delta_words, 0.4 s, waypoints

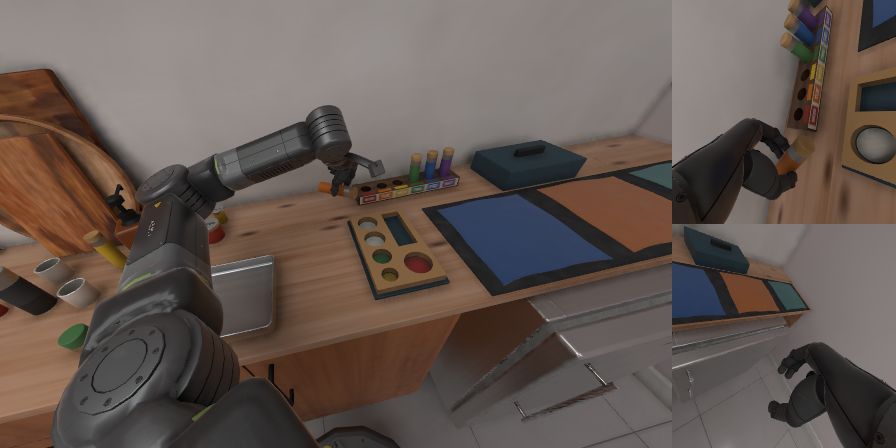R 522 195 -10, 0 100 0, 74 0 67, 42, tips 15 18 124, 23 75 126, 7 75 125, -10 40 66, -22 39 60. L -22 325 521, -31 93 19, -50 1 -86, 24, tips 15 -26 124, 24 -66 125, 6 -66 125, -10 -43 56, -22 -41 51. Base. Head 43 36. Camera 416, -6 65 75, 100 9 0

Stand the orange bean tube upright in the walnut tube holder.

R right 0t500500500i500500500m500500500r500500500l500500500 L right 10 up 2 away 6 tipaway 1 ccw 4 tipright 7 close 15t502482495i499509498m499510496r500500500l501501501 B500500500 E499500
